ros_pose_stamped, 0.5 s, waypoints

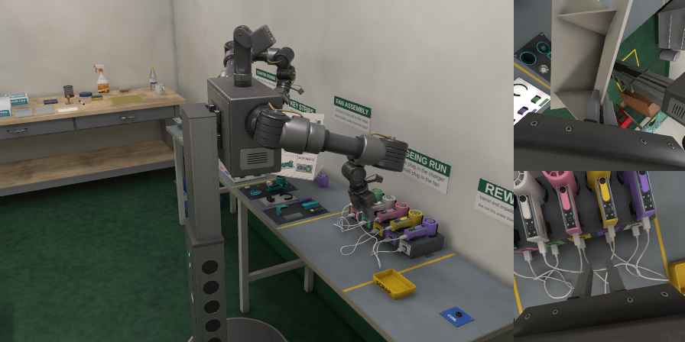R 510 -147 930, 38 -3 -92, 14 -99 9, 25. L 333 416 1197, -31 -39 -87, -54 -67 50, 3. Base. Camera -380 -1553 1782, 27 88 -38, 95 -30 -1
right_pose: {position: {x: 0.5102, y: -0.1469, z: 0.9299}, orientation: {x: 0.978, y: 0.078, z: 0.193, w: 0.032}}
right_gripper: {position: 0.0247}
left_pose: {position: {x: 0.3328, y: 0.4159, z: 1.1974}, orientation: {x: 0.911, y: -0.321, z: -0.085, w: 0.245}}
left_gripper: {position: 0.0027}
base: {forward: 0.0000, left: 0.0000, turn_left: 0.000}

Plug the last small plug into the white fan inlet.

right_pose: {position: {x: 0.4557, y: -0.3363, z: 0.9541}, orientation: {x: 0.966, y: 0.076, z: 0.219, w: 0.112}}
left_pose: {position: {x: 0.3324, y: 0.4163, z: 1.1980}, orientation: {x: 0.910, y: -0.321, z: -0.086, w: 0.247}}
left_gripper: {position: 0.0004}
